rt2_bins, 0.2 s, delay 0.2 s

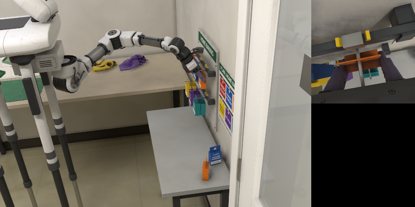R 914 33 353, 57 -1 -82, -2 -100 0, 55. Base. Camera 506 -1520 1093, 9 87 -48, 99 -14 -7

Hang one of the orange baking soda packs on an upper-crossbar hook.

0 128 128 128 128 128 128 83 128 128 128
